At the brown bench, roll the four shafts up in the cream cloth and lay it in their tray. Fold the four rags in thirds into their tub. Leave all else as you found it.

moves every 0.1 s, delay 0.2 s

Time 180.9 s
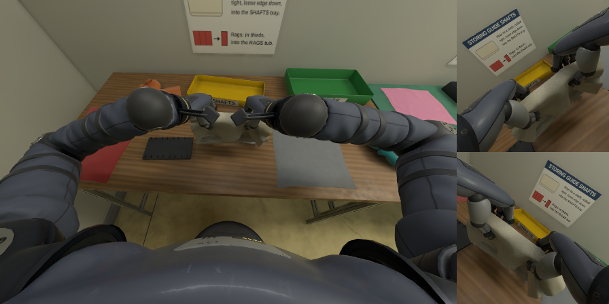C558 R513587330480597517484479597005t517540622i521563625m504558624r488557622l472560609e605568299 L486587331521597515475520405010t515466624i521439625m504443625r487447622l473445609e395580300 E503558

hold
hold
hold
hold
hold
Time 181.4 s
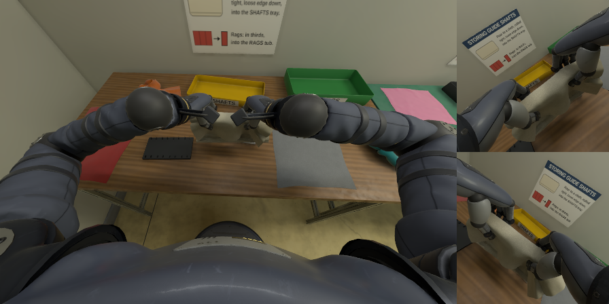C558 R513587330480597517484479597005t517541622i521563625m504558624r488557622l472560609e605568299 L486587331521597515475520405010t515466624i521439625m504443625r487447622l473445609e395580300 E503558

hold
hold
B499500500
B497500500
B495500500
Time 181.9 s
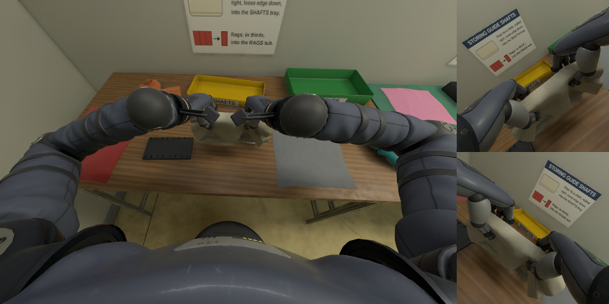C558 R513587330480597517484479597005t517541622i521563625m504558624r488557622l472560609e605568299 L486587331521597515475520405010t515466624i521439625m504443625r487447622l473445609e395580300 E503558

B493500500
B492500500
B492500500
B491500500
B490500500
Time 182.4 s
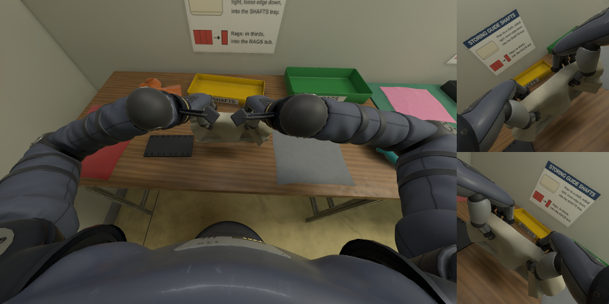C558 R513587330480596517484479597005t517541622i521563625m504558624r488557622l472560609e605568299 L486587331521597515475520405010t515466624i521439625m504443625r487447622l473445609e395580300 E503558

B489500500
B490500500
B490500500
B490500501
B491500501
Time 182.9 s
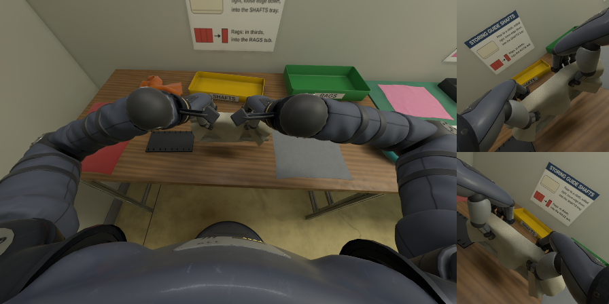C558 R513587330480596517484479597005t517541622i521563625m504558624r488557622l472560609e605568299 L486587331521597515475520405010t515466624i521439625m504443625r487447622l473445609e395580300 E503558

B493500500
B494500500
B495500500
B496500500
hold
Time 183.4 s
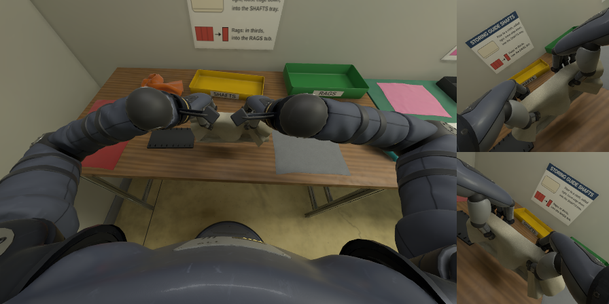C558 R513587330480596517484479597005t517541622i521563625m504558624r488557622l472560609e605568299 L486587331521597515475520405010t515466624i521439625m504443625r487447622l473445609e395580300 E503558

hold
B498500500
B497500500
B495500500
B494500500
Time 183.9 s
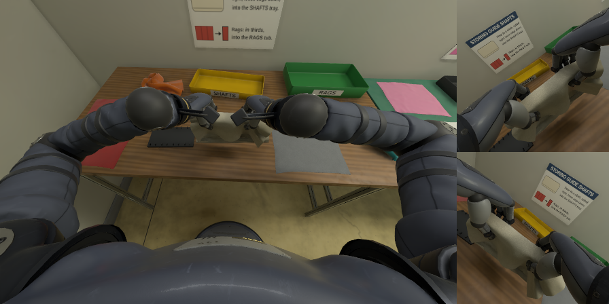C558 R513587330480597517484480597005t517541622i521563625m504558624r488557622l472560609e605568299 L486588331521597515475520405010t515466624i521439625m504443625r487447622l473445609e395580300 E503558

B492500500
B491500500
B490500500
B490500500
B490500500
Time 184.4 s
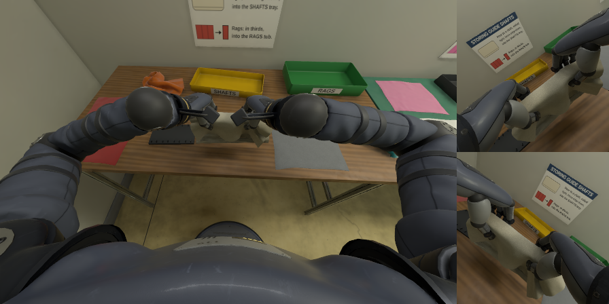C558 R513587330480597517484479597005t517541622i521563625m504558624r488557622l472560609e605568299 L486587331521597515475520405010t515466624i521439625m504443625r487447622l473445609e395580300 E503558

B490500500
B490500500
B490500501
B491500501
B493500500
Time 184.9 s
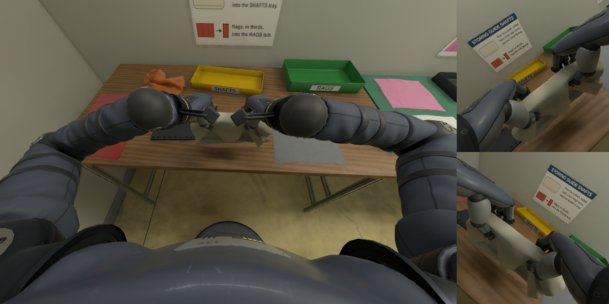C558 R513587330480597517484479597005t517541622i521563625m504558624r488557622l472560609e605568299 L486587331521597515475520405010t515466624i521439625m504443625r487447622l473445609e395580300 E503558

B494500500
B495500500
hold
B499500500
B499500500
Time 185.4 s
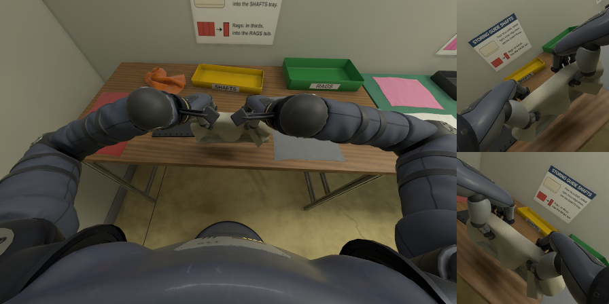C558 R513587330480596517484479597005t517541622i521563625m504558624r488557622l472560609e605568299 L486587331521597515475520405010t515466624i521439625m504443625r487447622l473445609e395580300 E503558

B498500500
B496500500
B494500500
B493500500
B492500500
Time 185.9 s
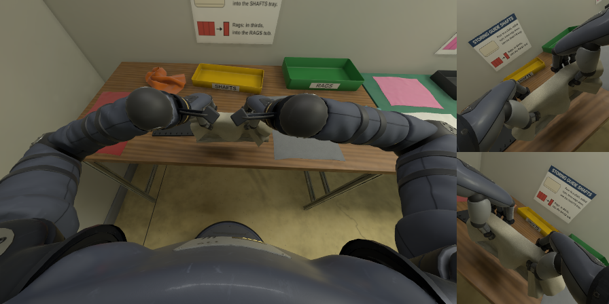C558 R513587330480597517484479597005t517541622i521563625m504558624r488557622l472560609e605568299 L486588331521597515475520405010t515466624i521439625m504443625r487447622l473445609e395580300 E503558

B491500500
B491500500
B490500500
B490500500
B490500500
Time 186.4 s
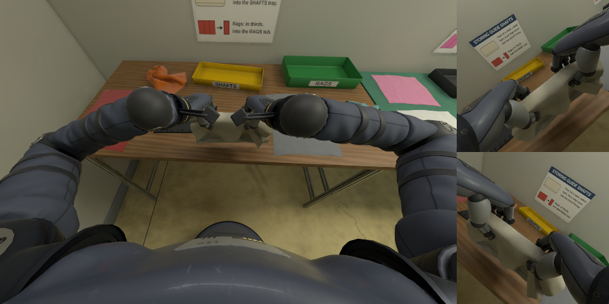C558 R513587330480597517484479597005t517541622i521563625m504558624r488557622l472560609e605568299 L486587331521597515475520405010t515466624i521439625m504443625r487447622l473445609e395580300 E503558

B490500500
B490500500
B492500500
B493500500
B494500500
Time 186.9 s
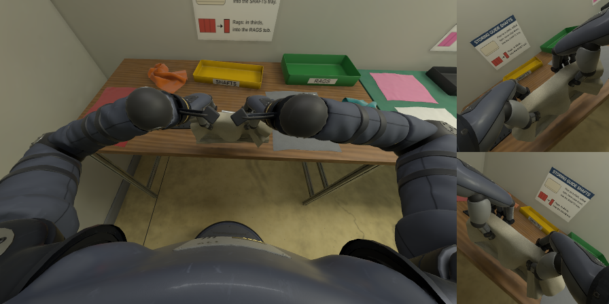C558 R513587330480596517484479597005t517541622i521563625m504558624r488557622l472560609e605568299 L486587331521597515475520405010t515466624i521439625m504443625r487447622l473445609e395580300 E503558

B496500500
B498500500
B498500500
B497500500
B496500501
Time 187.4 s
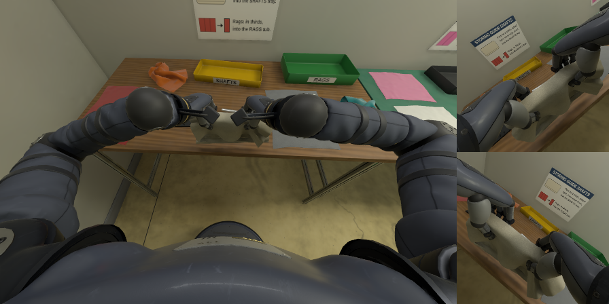C558 R513587330480597517484479597005t517541622i521563625m504558624r488557622l472560609e605568299 L486587331521597515475520405010t515466624i521439625m504443625r487447622l473445609e395580300 E503558

B495500501
hold
hold
hold
hold
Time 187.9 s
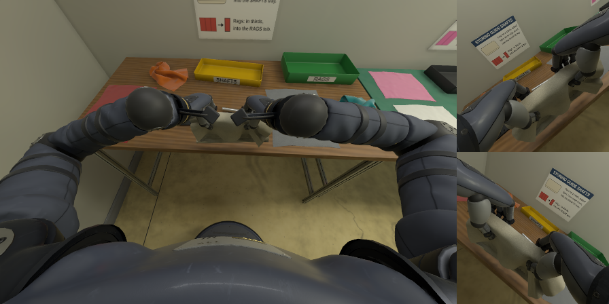C558 R513587330480596517484479597005t517541622i521563625m504558624r488557622l472560609e605568300 L486587331522596515475520405010t515466624i521439625m504443625r487447622l473445609e395580300 E503558

hold
hold
hold
hold
hold
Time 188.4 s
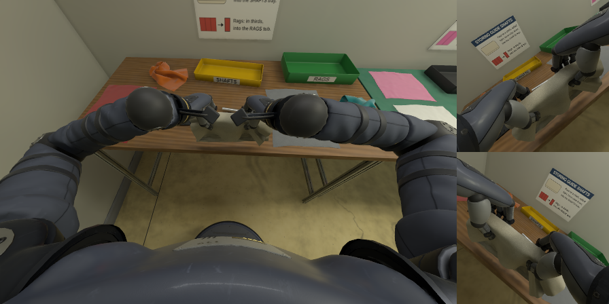C558 R513587330480596517484479597005t517541622i521563625m504558624r488557622l472560609e605568299 L486587331521597515475520405010t515466624i521439625m504443625r487447622l473445609e395580300 E503558

hold
hold
hold
hold
hold
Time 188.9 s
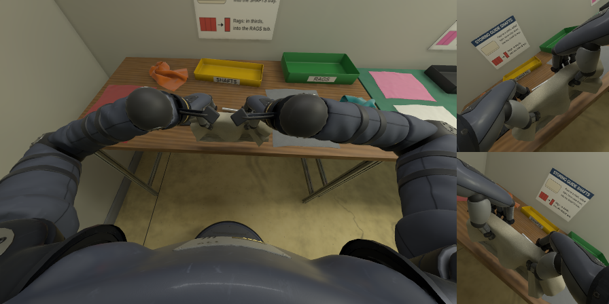C558 R513587330480596517484479597005t517541622i521563625m504558624r488557622l472560609e605568299 L486587331521597515475520405010t515466624i521439625m504443625r487447622l473445609e395580300 E503558

hold
hold
hold
hold
hold
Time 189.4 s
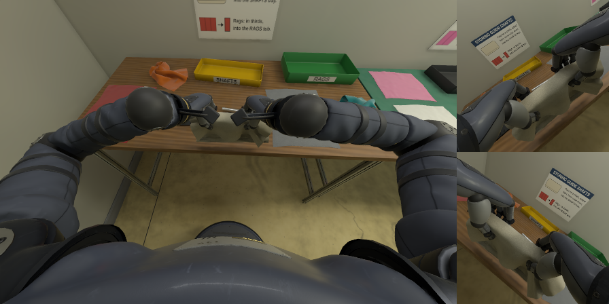C558 R513587330480596517484479597005t517541622i521563625m504558624r488557622l472560609e605568299 L486587331521597515475520405010t515466624i521439625m504443625r487447622l473445609e395580300 E503558

hold
hold
R500506501 L500506500
R500512502 L500512502
R500515503 L500514503
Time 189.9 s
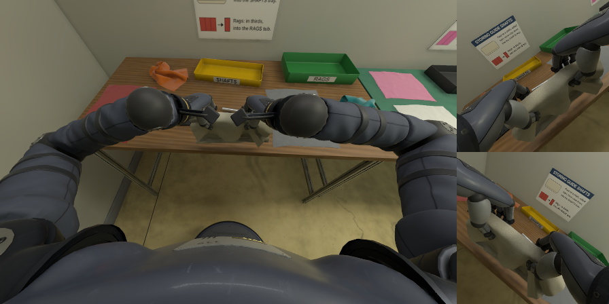C558 R513588330480596517484479597005t517541622i521563625m504558624r488557622l472560609e605568299 L486588331522596515475520405010t515466624i521439625m504443625r487447622l473445609e395580300 E503558

R500514504 L500514505
R500513507499500500500 L501513507
R501512509 L501512509499500501500
R501511511499499500500 L501511511498500501500
R501512512498499500500 L501512513498500500500
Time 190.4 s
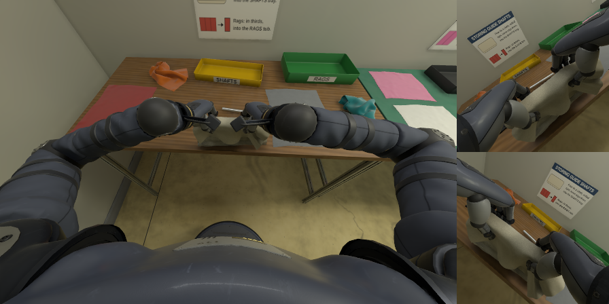C558 R513596333480597516484481597005t517541622i521563625m504558624r488557622l472560609e606572297 L486596335521597514475520405010t515466624i521439625m504443625r487447622l473445609e394584297 E503558

R501512513 L501512514
R500512514499500500500 L500512514499500500500
R501512515498500500500 L500512515498500500500
R501513516 L501512516498500500500
R501514517498500500500e500502500 L501513517498500500500
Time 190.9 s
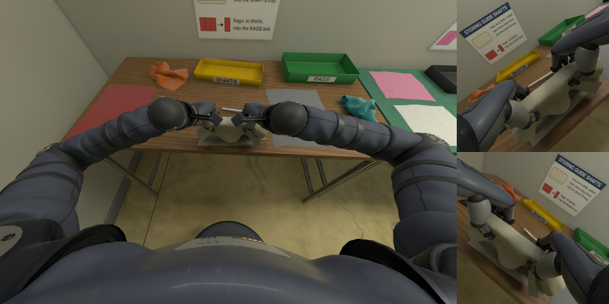C558 R513603341480597513484484597005t517541622i521563625m504558624r488557622l472560609e606575296 L486603342521597511475516405010t515466624i521439625m504443625r487447622l473445609e395586296 E503558

R501514517498500500500e498501501 L501514517498500500500
R501512517498500500500e498502501 L501514517498500500500
R501512516498499500500e497503501 L501513516498500500500
R501512515e498502501 L501511515498500500500
R501511514499500501500 L501510515498500500500
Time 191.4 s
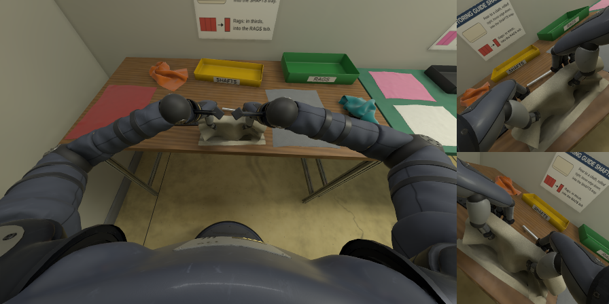C558 R514610350480598508484488598005t517541622i521563625m504558624r488557622l472560609e604576296 L487610351521598507475512404010t515466624i521439625m504443625r487447622l473445609e397588297 E503558

R501509514499500501500 L501509514
R500508513498500500500 L500509513499500500500
R500508512 L500508513499500500500
R501508512499500500500 L501507512498500500500
R501507510 L501506510
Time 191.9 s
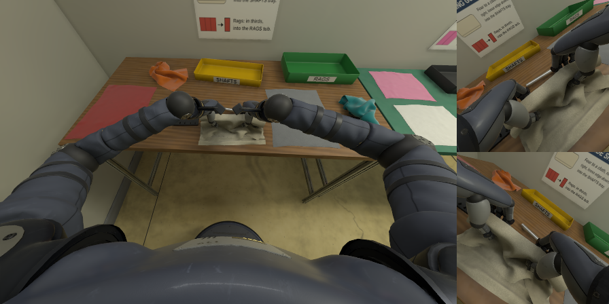C558 R514615357480598506484491598005t517541622i521563625m504558624r488557622l472560609e602577298 L487616359521598504475509404010t515466624i521439625m504443625r487447622l473445609e399589298 E503558

R501505509 L501506509
R500505507499499500500 L500505508
R500505507 L500504507499500500500
R500504507 L500504507
R501504506500500500500 L501504506
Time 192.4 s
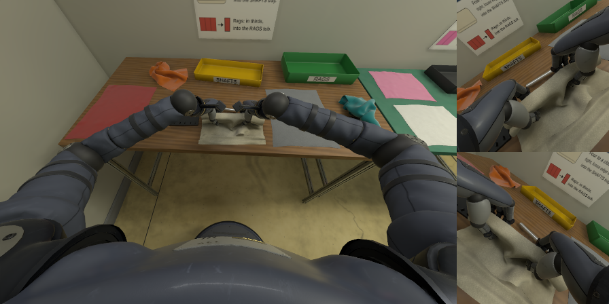C558 R514619362480598504484493598005t517541622i521563625m504558624r488557622l472560609e600578299 L487619363520598502475507404010t515466624i521439625m504443625r487447622l473445609e402589299 E503558

L500502504
L500500501e499496502
hold
hold
hold
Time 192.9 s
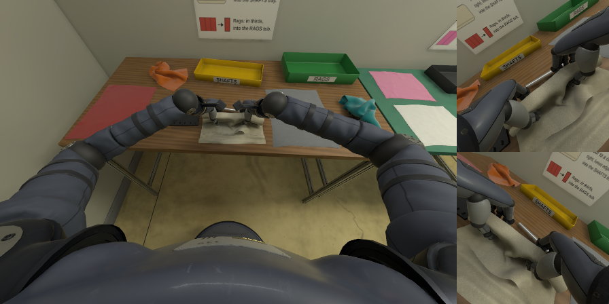C558 R514620364480598504484493598005t517541622i521563625m504558624r488557622l472560609e600579299 L487620365520598502475507404010t515466624i521439625m504443625r487447622l473445609e402588300 E503558

hold
hold
L500499500499500500500
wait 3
R499500499500500500500t500506498i500493498m500501500r500501500 L500500500t500498500m500499500r500499500l500499500
Rt499500500i500496499m500503500r500503500l500503500 Lt500501500i500500499m500497500r500495500l500495500
Rt499492502i500499500m500505501r500506500l500505500 Lt500503500i500499500m500495500r500492500l499491500
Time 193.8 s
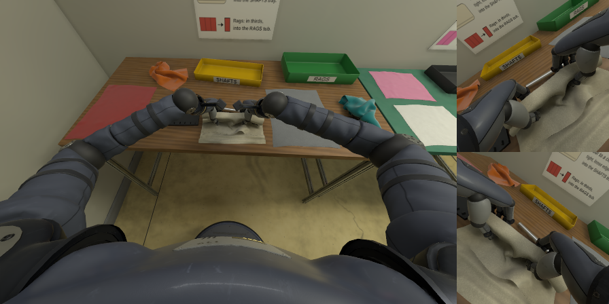C558 R514620364480598504484493599005t517541622i521563625m504558624r488557622l472560609e599579299 L487620365520598501475506403010t515466624i521439625m504443625r487447622l473445609e402588300 E503558

Rt498490502i500500501r500506500l500506500 Lt500503500i500498500m500495500r500492500l499491500
Rt499491502 L500499499r500494500l500494500
Rt499495501m500501501
R501499500t499494500i500502500m500504501r500504500l500503500 Lt501503499i500498500m500496500r500495500l501496500
Li500497500
